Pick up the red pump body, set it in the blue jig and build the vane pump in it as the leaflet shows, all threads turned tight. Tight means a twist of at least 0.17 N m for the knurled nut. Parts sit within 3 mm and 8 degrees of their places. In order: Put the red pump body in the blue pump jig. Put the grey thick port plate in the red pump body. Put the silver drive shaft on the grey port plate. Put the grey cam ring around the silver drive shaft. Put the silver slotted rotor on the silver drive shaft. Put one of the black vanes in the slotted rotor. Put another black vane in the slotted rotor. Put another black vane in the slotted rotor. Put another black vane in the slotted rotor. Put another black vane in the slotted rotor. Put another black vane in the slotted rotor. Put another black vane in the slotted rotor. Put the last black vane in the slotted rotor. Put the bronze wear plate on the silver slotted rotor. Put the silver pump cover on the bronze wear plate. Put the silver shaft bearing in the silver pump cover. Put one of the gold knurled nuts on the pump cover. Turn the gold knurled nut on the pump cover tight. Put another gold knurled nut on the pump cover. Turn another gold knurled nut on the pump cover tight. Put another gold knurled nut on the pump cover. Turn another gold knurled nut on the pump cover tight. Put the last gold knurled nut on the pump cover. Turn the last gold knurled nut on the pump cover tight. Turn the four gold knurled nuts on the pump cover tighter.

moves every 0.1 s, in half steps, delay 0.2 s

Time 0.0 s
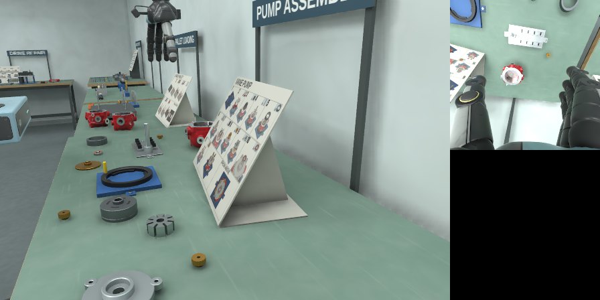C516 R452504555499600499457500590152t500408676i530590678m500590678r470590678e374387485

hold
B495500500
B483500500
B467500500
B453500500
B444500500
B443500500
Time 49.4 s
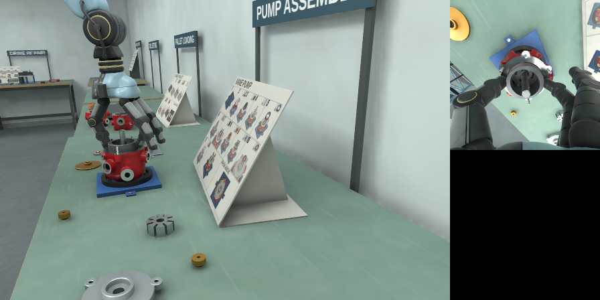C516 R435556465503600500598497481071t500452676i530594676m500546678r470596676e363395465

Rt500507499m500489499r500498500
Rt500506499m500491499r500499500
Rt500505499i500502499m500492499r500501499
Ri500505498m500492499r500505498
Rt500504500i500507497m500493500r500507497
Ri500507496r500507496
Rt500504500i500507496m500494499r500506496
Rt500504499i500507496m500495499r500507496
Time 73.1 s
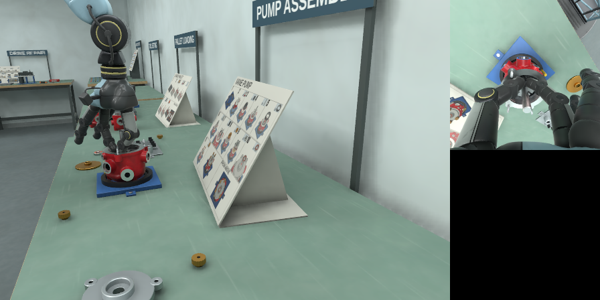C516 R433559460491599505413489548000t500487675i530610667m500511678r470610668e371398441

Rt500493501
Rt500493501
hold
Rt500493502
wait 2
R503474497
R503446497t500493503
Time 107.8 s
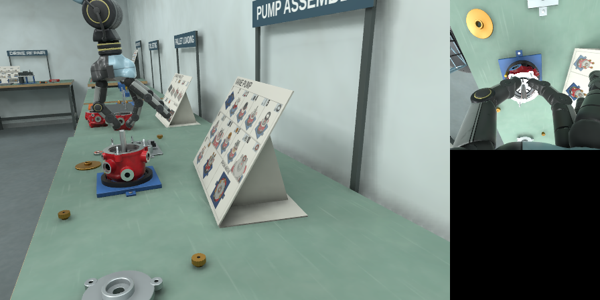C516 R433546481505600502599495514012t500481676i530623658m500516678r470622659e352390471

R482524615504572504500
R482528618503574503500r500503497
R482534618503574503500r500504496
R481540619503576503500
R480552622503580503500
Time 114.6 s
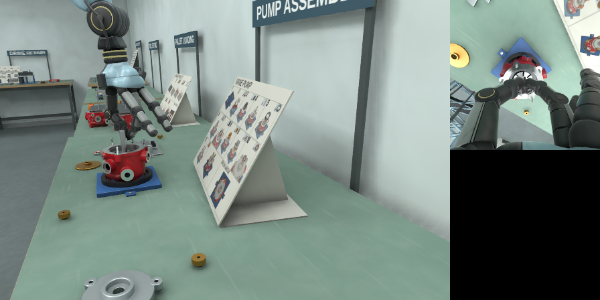C516 R438550470506600497588493453000t500487676i530611668m500509678r470613667e358394477

R497528500499500499500
R500530500
R500528500
R501524499
R500514500
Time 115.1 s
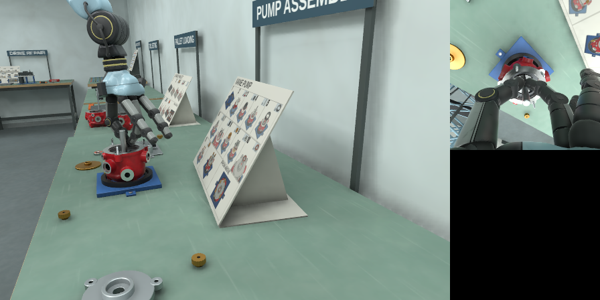C516 R438556470507600496588492453000t500487675i530611668m500509678r470613667e361396479

hold
hold
hold
Rm500498499r500503498
Rt500501500m500499500r500501499
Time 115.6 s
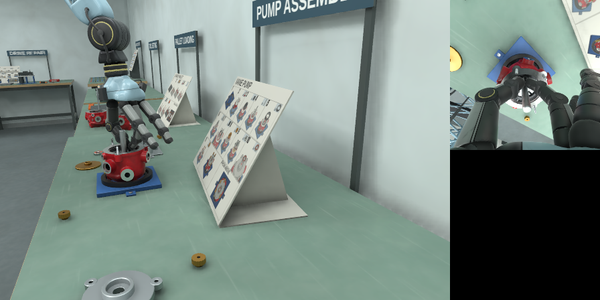C516 R438559470507600496588492453000t500488675i530611668m500509678r470613667e363397479

Rt500499500m500501500r500501500
hold
Rt500498500m500501500r500499501
Rt500498500m500501500
Rt500496500m500503500
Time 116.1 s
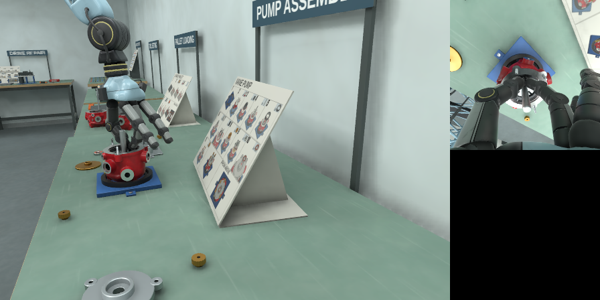C516 R438559470507600496588492453000t500487676i530611668m500510678r470614666e363397479

Rt500496500m500504500
Rt500496500
Rt500496500
hold
Rt500496501
hold
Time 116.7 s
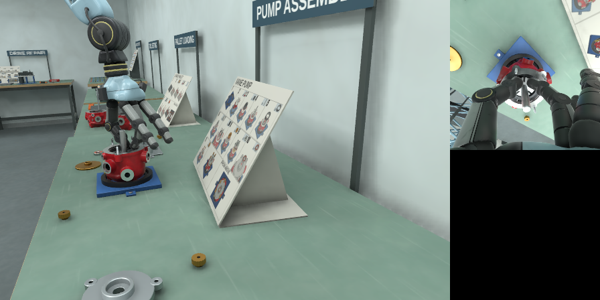C516 R438559470507600496588492453008t500483675i530611668m500514678r470613667e363397479

Rt500496501
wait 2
R499474501t500496502
R500448503
R498432510i500501499r500501499
R499440525500504500500t500501500i500507495m500501500r500506495
R498464566501510501500i500510492m500502500r500508493
R496486603503520503500t500502499i500510492r500509492e482506551
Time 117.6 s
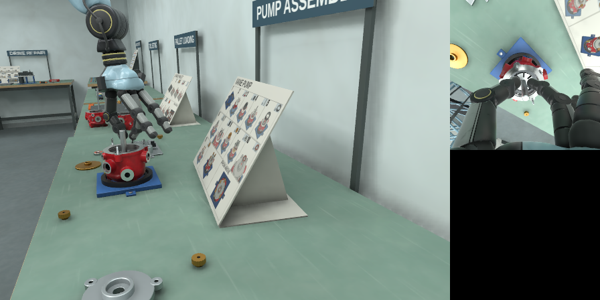C516 R438550471508600496588491453011t500480676i530611668m500514678r470613667e357394478

R494508631503530503500i500507494r500507494
R495518641505536503500i500505496
R492524641505538503500r500503498
R494528640505540503500
R492536641505540503500
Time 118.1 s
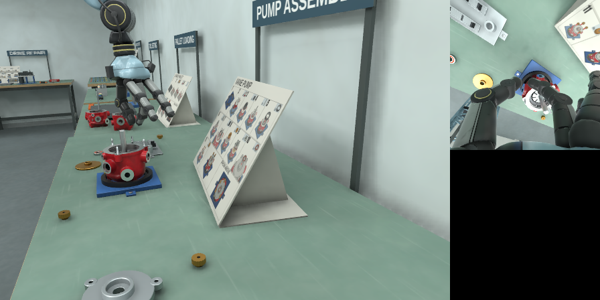C516 R437547496506600497577494436011t500481676i530623658m500516678r470623658e352396490

R492544638505540503500
R495552633505538503500
R496560627505536503500
R494574607504530502500
R495582582504522502500
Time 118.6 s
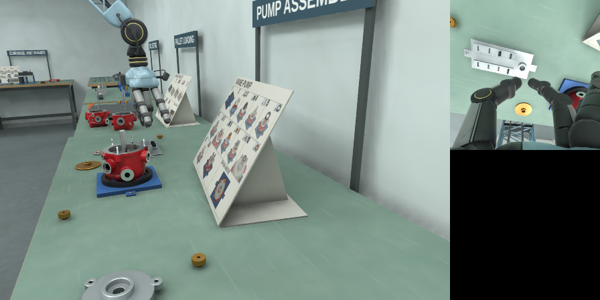C516 R436557531502600498550498413011t500481676i530624657m500516678r470625657e354407512

R499572544503512500500
R502552514
R500530497
R500518497
R501508499
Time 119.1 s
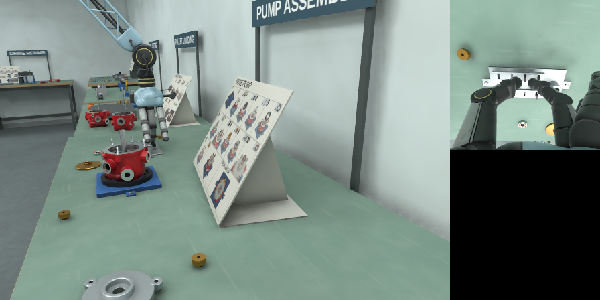C516 R435574549500600499534499406011t500481676i530624657m500516678r470625657e359420527

hold
hold
hold
hold
Rt500503500m500497500
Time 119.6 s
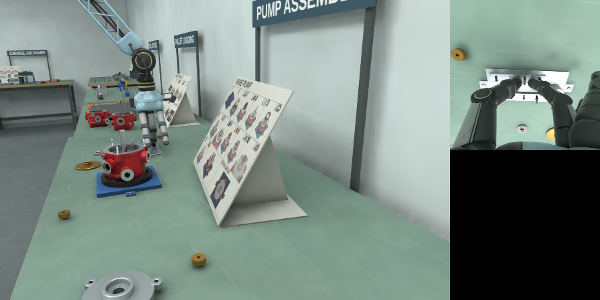C516 R435577549500600500534500406011t500481676i530624657m500516678r470625657e360421527

R500500500500498500500t500504500m500495500
Rt500504500
R500500500500500500500t500504500m500495500
Rt500504500m500495500
Rt500504500m500495500
Rt500501500m500498499
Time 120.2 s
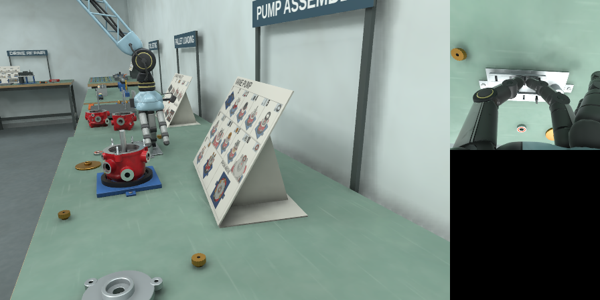C516 R435577549500600500535500406003t500485676i530624657m500511678r470625657e361421527

Ri500497503r500498502
R499496499t500500499i500496504m500498498r500497502
R499490499r500497502
R500486500i500498501r500498501
R500486500r500497503
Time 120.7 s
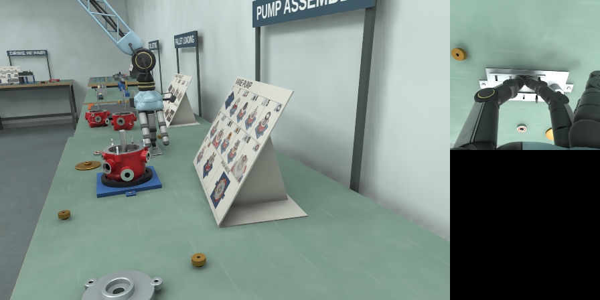C516 R435576549500600500535500406001t500486676i530622660m500510678r470622659e360421527

R498492504
R497498508i500498502m500499500
R498506507r500500499
R500512503
hold
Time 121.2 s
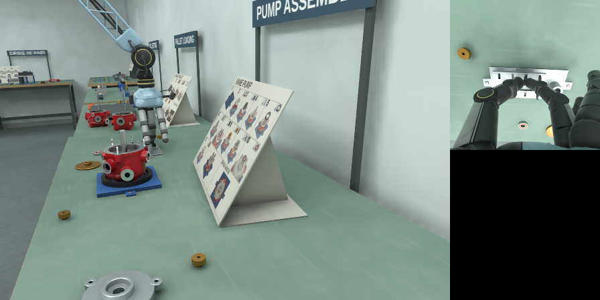C516 R435574550500600500535500406001t500485676i530620661m500510678r470619662e359420526

Ri500500499
R500490500i500501499m500498499
R499480499i500500499
R499482499
R500492500
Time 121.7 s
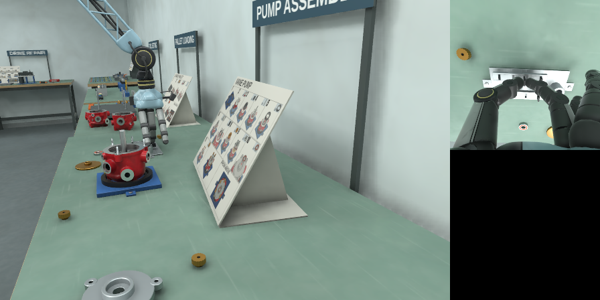C516 R435574550500600500535500406002t500486676i530618662m500510678r470615665e359421527

hold
hold
hold
R499480493t500502499i500499501m500496498r500505496
R501458483t500503499i500498502r500504497
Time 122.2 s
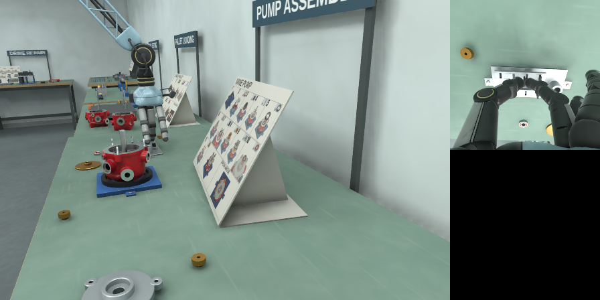C516 R435573550500600500535500406002t500486676i530618662m500510678r470615665e358419526

R503432455500502500500r500503498
R506424425i500496503r500501499
R511426399497504500500i500495504
R511434380
R511444372496504501500r500498502
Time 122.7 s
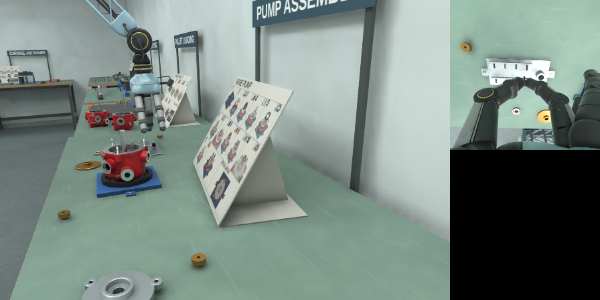C516 R435559539501600500534500406001t500486675i530615665m500510678r470617663e355411519

R512450366
R513458365496504501500
R512464363496504498500e496472447
R512470363i500499500m500496499r500501499
R512474363494502500500
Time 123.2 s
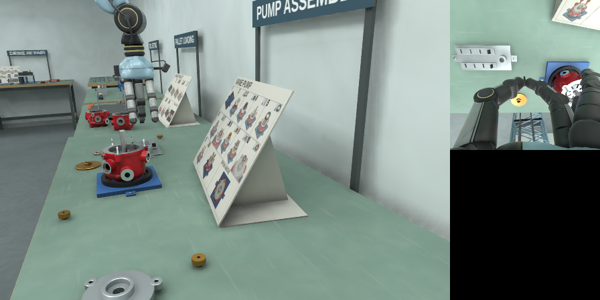C516 R438546507501600498531498405001t500486675i530611667m500510678r470615665e352400501

R512480363494504500500
R511490375r500498501
R509504398
R508518428r500497502
R503536465r500496502
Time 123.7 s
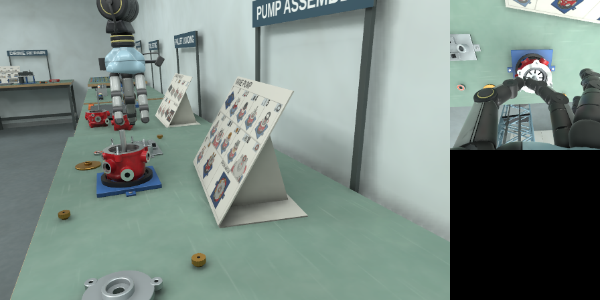C516 R440541473502600496529496404001t500486675i530610667m500510678r470615665e353395488

R499546487
R499538499
R500522500
R500508500
hold
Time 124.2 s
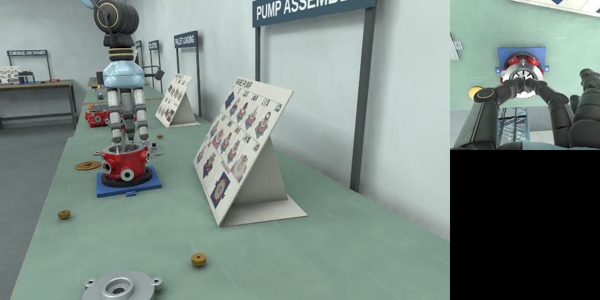C516 R441550467501600495529495404001t500486675i530610667m500510678r470610668e360398487

hold
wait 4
R499510501496500498500
R500520503493500498500
R500528503
R500530500497502500500
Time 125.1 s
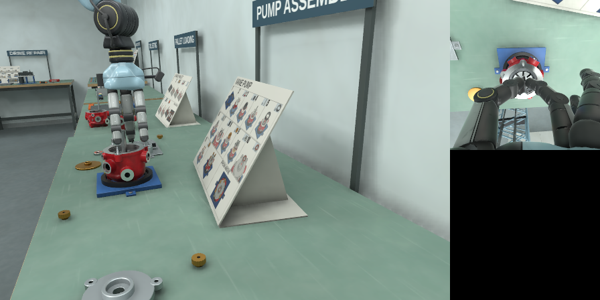C516 R441551466502600495529494404001t500486675i530610667m500510678r470610668e361399488

R499530499
R500524500
R500514500
hold
hold
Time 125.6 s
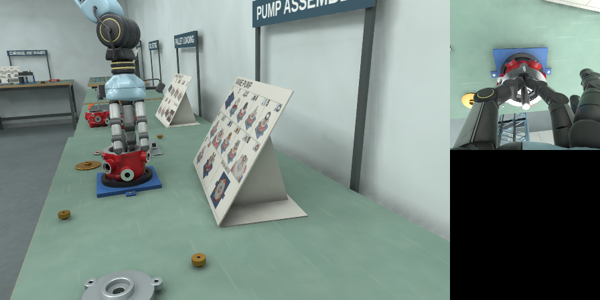C516 R441558467502600492528491404001t500486675i530610667m500510678r470610668e365402492

Rt500502500m500497499
Rt500501500m500499500
Rt500499500m500501500
hold
Rt500498500m500501500
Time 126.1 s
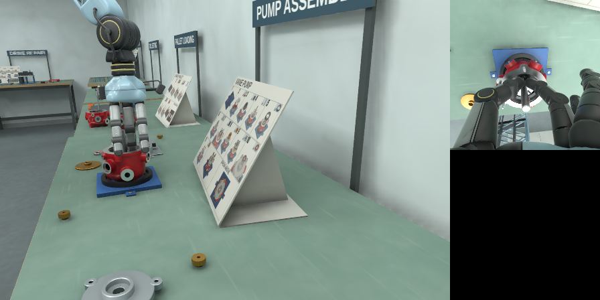C516 R441559467502600492528491404001t500486676i530610667m500510678r470610668e365402492

Rm500501500
Rt500496500m500503500
Rt500497500i500502499m500504500r500502499
Rt500498500i500508495r500508495
Ri500510493r500510493
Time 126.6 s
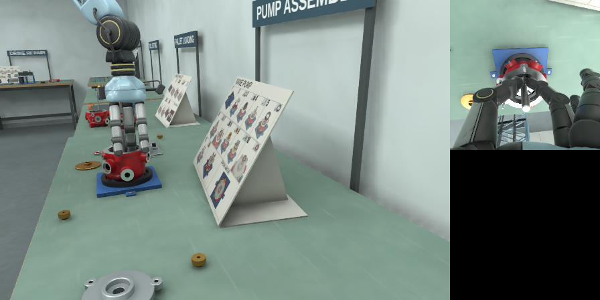C516 R441559467502600492528491404005t500484676i530610667m500512678r470610668e366402492

Rr500508494
hold
hold
hold
hold
